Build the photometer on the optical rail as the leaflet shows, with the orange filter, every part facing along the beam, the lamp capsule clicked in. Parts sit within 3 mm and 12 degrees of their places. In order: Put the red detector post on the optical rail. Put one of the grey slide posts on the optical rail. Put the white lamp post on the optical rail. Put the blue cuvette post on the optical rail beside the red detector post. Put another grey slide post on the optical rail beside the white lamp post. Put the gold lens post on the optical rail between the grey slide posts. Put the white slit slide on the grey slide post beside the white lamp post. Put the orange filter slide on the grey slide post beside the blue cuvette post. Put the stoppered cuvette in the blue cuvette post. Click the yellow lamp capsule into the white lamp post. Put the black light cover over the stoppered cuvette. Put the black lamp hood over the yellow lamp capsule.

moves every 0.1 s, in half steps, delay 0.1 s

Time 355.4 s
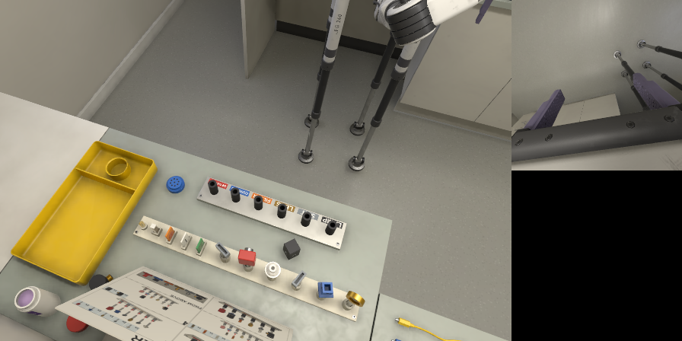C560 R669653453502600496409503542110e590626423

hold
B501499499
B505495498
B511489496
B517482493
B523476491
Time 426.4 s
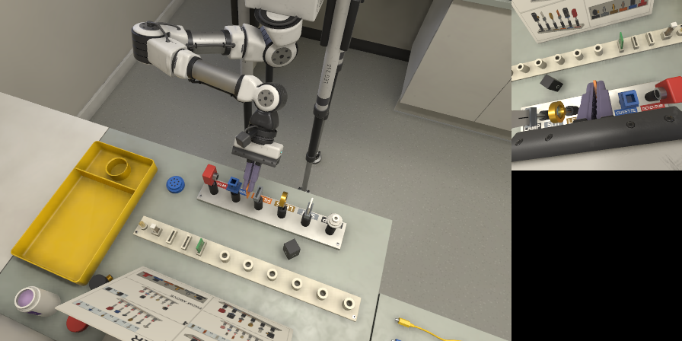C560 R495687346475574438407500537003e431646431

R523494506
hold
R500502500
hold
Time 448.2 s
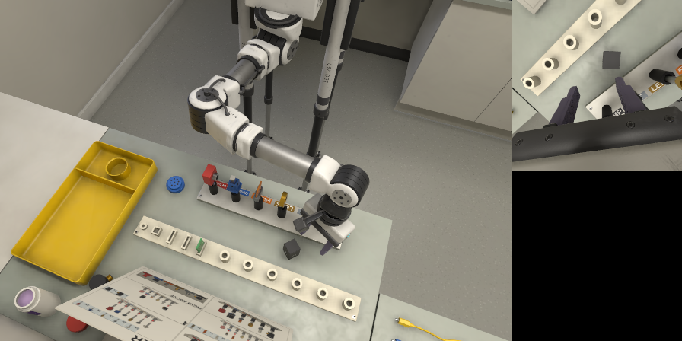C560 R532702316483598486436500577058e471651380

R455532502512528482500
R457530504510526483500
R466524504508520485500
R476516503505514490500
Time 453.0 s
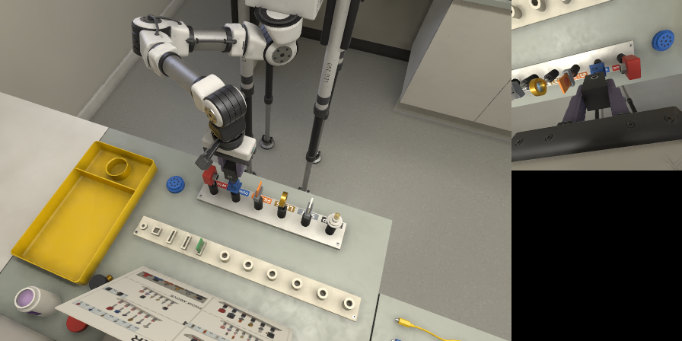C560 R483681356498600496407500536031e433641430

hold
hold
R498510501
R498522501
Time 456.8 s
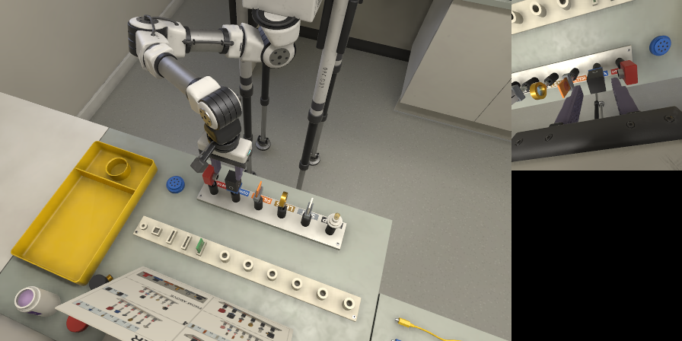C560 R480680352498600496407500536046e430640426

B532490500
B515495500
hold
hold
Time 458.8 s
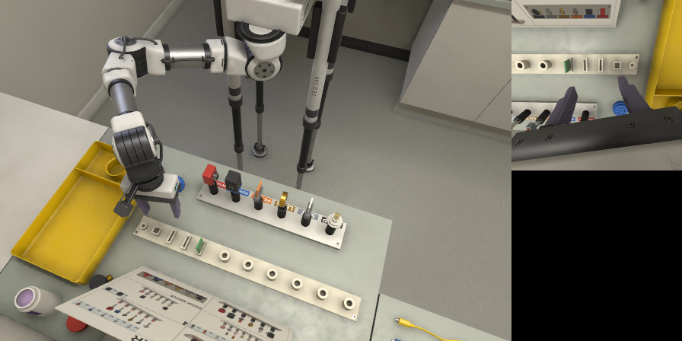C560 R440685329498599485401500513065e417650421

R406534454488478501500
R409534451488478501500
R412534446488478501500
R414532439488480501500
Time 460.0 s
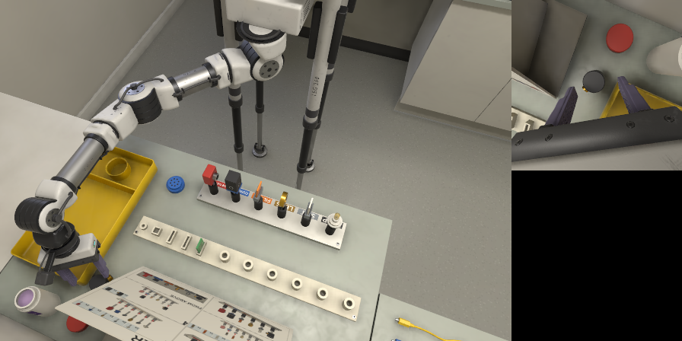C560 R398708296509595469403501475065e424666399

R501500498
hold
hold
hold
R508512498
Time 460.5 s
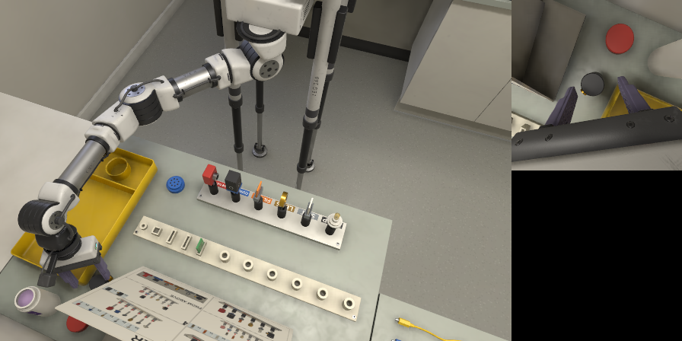C560 R398710296508594468403500475065e424667399

R513524496498498501500
R513532494
R507528494
R503518495
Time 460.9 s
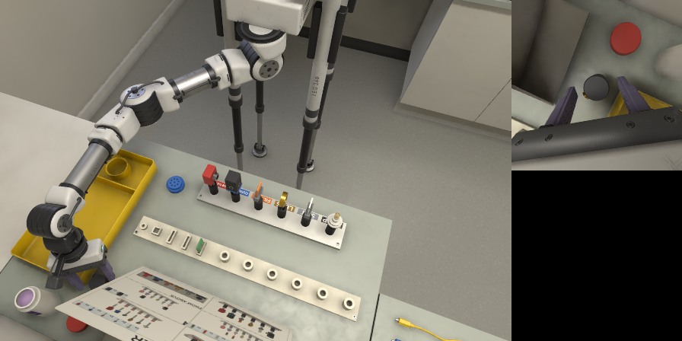C560 R400714295508594468403500475065e423669399

hold
hold
R500500500500500500494
hold
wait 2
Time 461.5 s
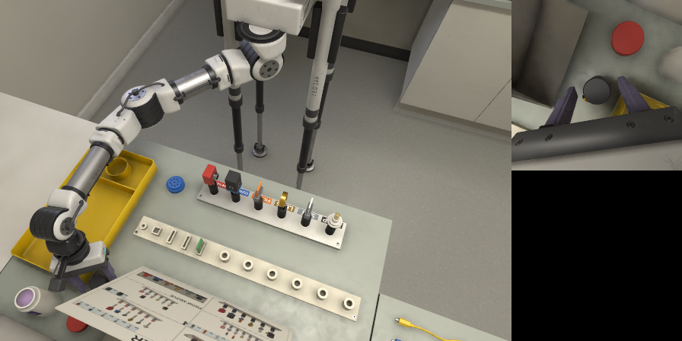C560 R400716295508594468403500475065e424670399

hold
R500500500500500500494
hold
R500500500500500500494
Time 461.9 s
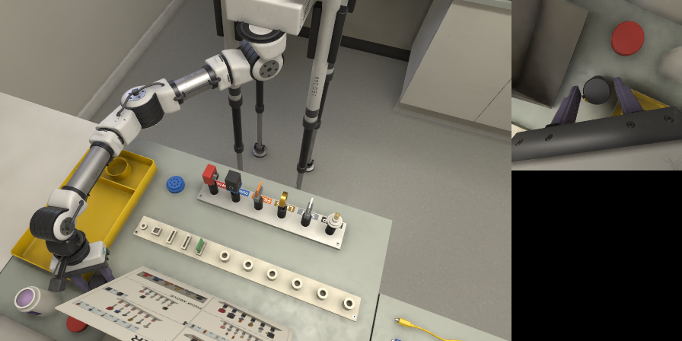C560 R400716295508594468403500475053e424670399

hold
R500500500500500500494
hold
R500500500500500500494
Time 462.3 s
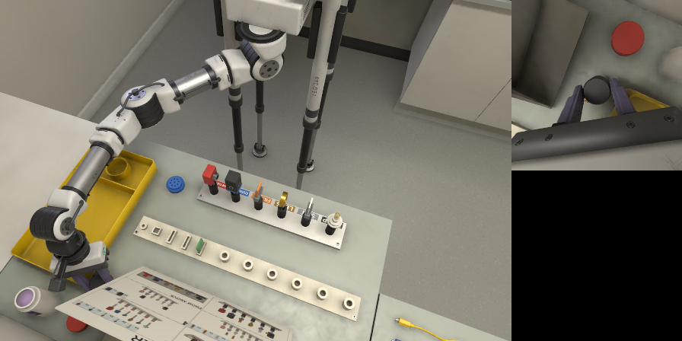C560 R400716295508594468403500475041e424670399

hold
hold
R500496500
R502480501500498500494
R507460509
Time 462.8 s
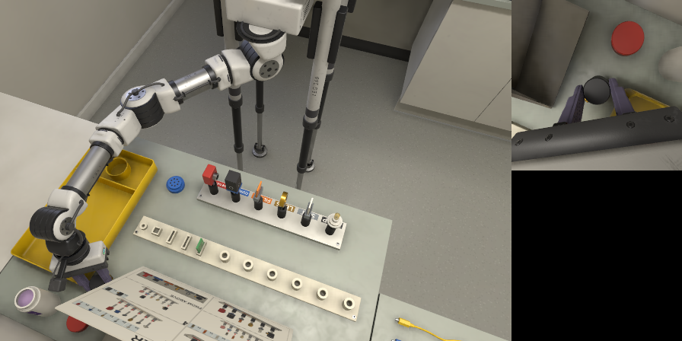C560 R400715295508594468403500475039e424670399

R520438527500490500500
R535428550500484500500
R548424567502478499500
R555428578501474498500
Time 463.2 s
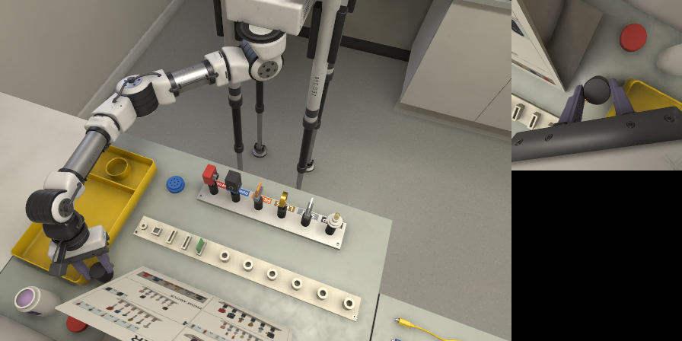C560 R405703301510594468406499467039e421666405

R559432581501472498500e477488565
R560432580501472498500e481486566
R566434577501470498500e486484554
R573436575501468498500
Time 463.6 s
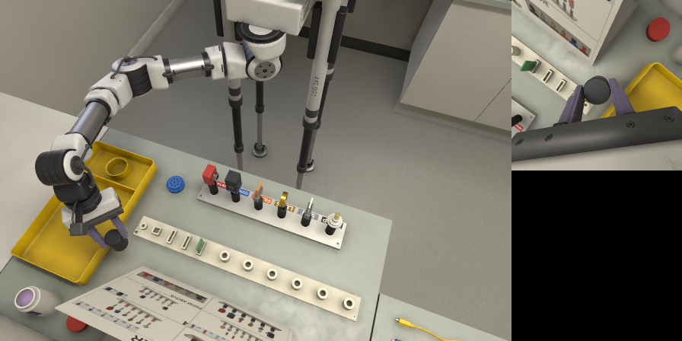C560 R416689317516594471413499450039e416662419

R582444570502464499500
R590446562502462499500
R600454551501460498500
R607464540501458498500
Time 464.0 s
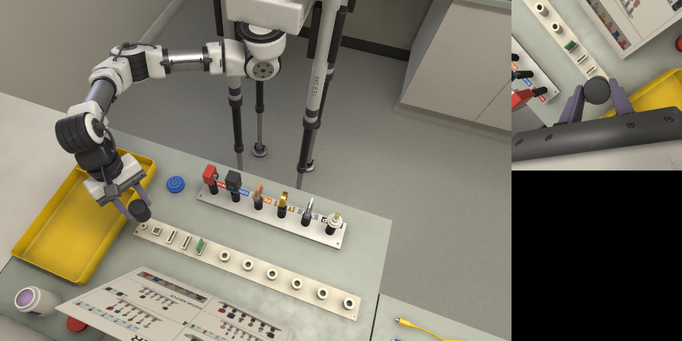C560 R433678331522595476428499431039e414659427

R612474526501458498500
R615480517502458499500
R617488508502458499500
R616494500500456500500
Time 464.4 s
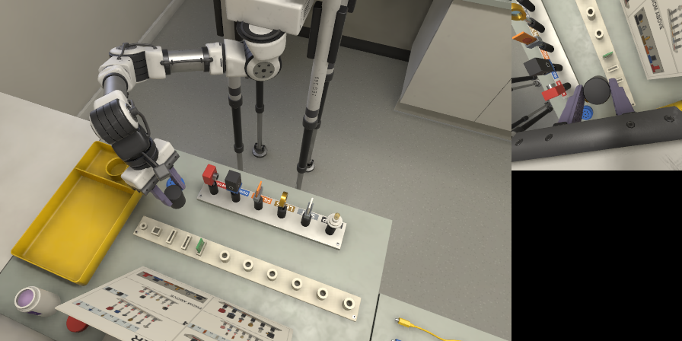C560 R455673336528595484451500413039e415657425

R617498496499458498500
R617500494499458498500
R617500494500458500500
R615500494500458500500
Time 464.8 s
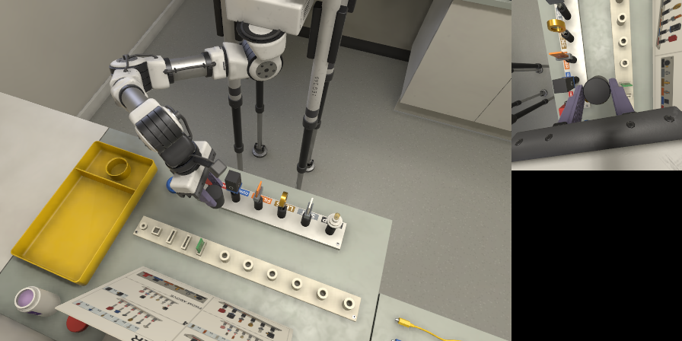C560 R478672335532595493478500402039e419656412

R615500494500458500500
R615500494499458498500
R615500494499458498500
R613500495500460500500
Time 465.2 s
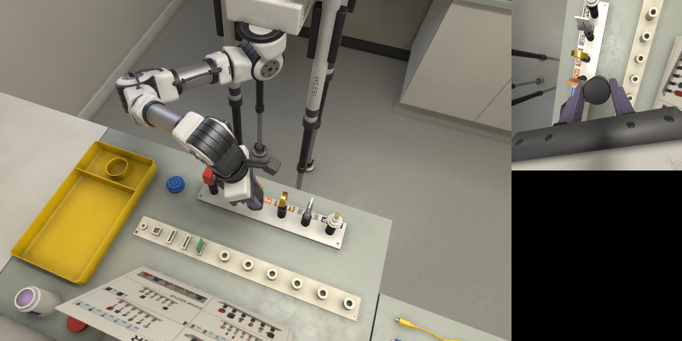C560 R501672334532595502508500400039e426654396

R613500495500460500500
R613500495500460500500
R612500493500458500500
R612502493500458500500
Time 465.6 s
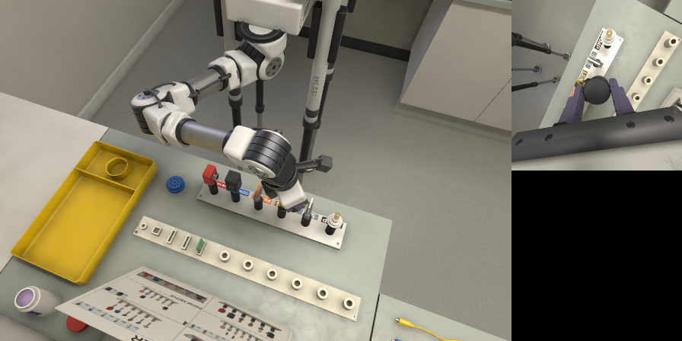C560 R524673333530595512536500407039e439652380

R610510493499460498500
R603520496499464498500
R574532496500474500500
R541540497498484501500
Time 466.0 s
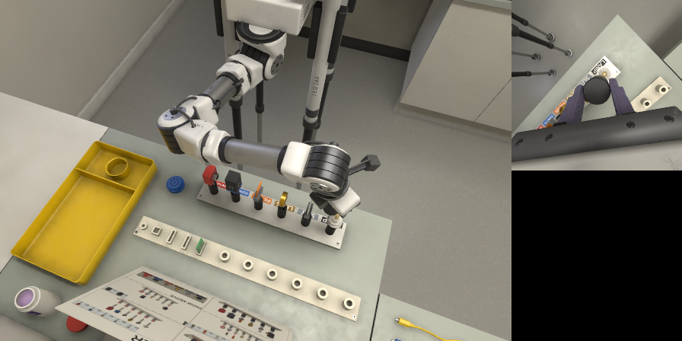C560 R546675332526595520560500420039e457652366

R514530498
R504512501
hold
hold
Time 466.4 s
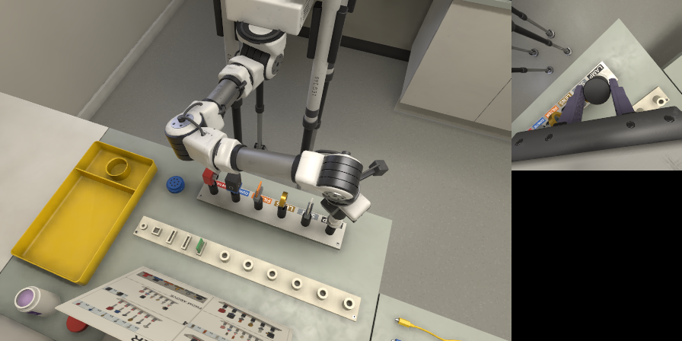C560 R549680331525595520563500422039e461654363

hold
hold
hold
R498500499
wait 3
R500510500502500499500
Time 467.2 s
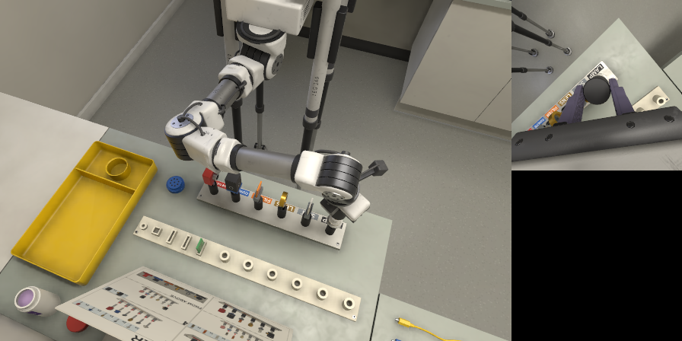C560 R549680331525595520563500422039e461654363

R502520499
R502528499501500498500
R500528500
R498532501
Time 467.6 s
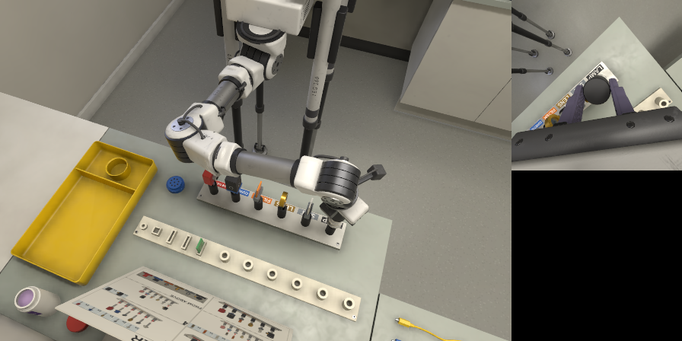C560 R549684331526594521563500422039e461657363

R500538500
R500540500
R500534500
R500520500
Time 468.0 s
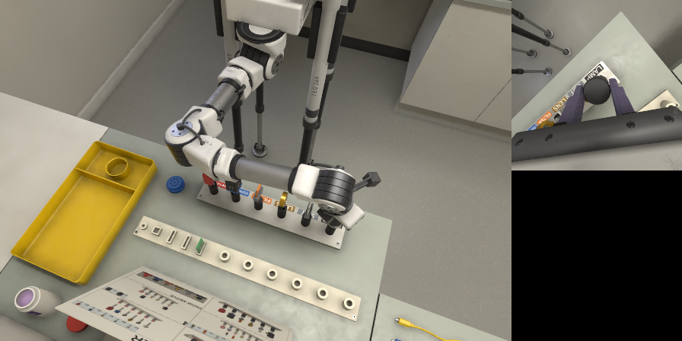C560 R549691331526594521563500422039e459661363

hold
hold
R500502500500500500514
hold
hold
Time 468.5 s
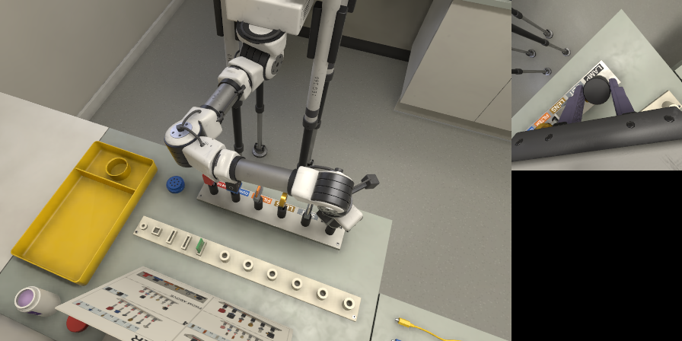C560 R549693331526594520563499422039e459662363

hold
hold
hold
R500494500
R500472500
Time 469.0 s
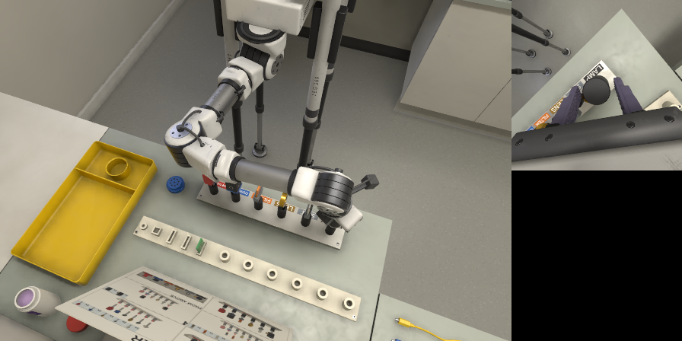C560 R549693331526594521563500422053e459662363

R499448498
R499438498
R500446500
R501468502
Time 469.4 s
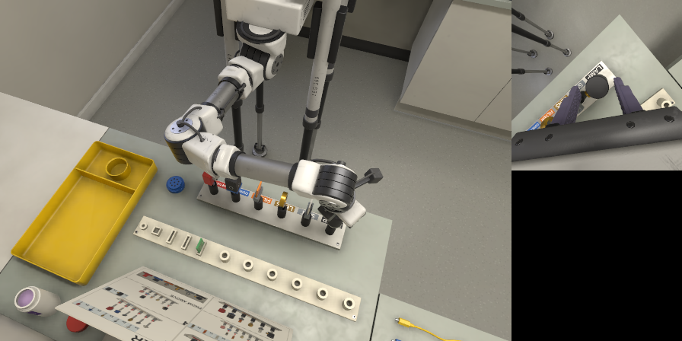C560 R549685331526594521563499422053e460658363

hold
R500498500
hold
hold
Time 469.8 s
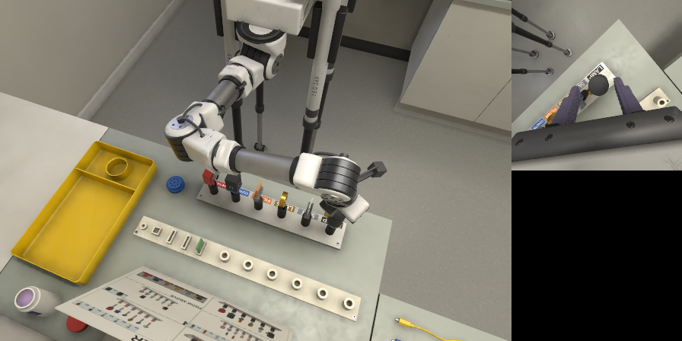C560 R549681331526594521563500422053e461656363

hold
hold
hold
hold
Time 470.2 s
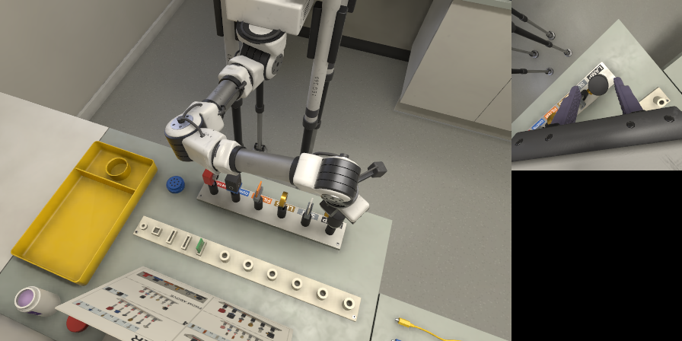C560 R549681331526594521563500422053e461655363

hold
hold
hold
hold
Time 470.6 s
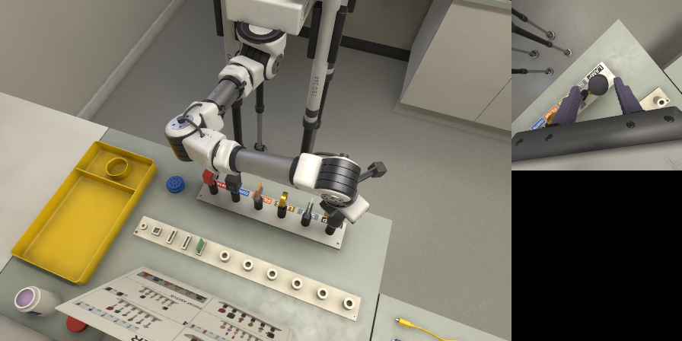C560 R549681331526594521563500422053e461655363

done
